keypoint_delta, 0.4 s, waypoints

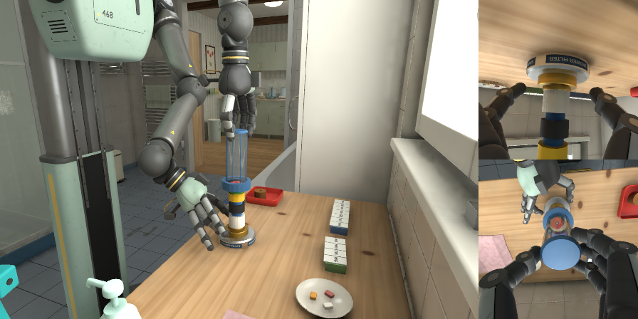R -8 109 664, 0 100 0, 37 0 93, 45, tips 0 -29 144, 23 24 145, 0 34 147, -23 24 145. L -35 337 665, 74 67 -5, 7 0 100, 83, tips 0 51 145, 23 -103 129, 0 -50 146, -23 -102 129. Base. Camera 385, 0 25 97, 100 0 0

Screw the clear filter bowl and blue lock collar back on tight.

R500533499506500514495500487t500531488i500486496m500472493r500484496 L500500500501500505500500496t500501500i500500500m500500500r500500500 B500500500
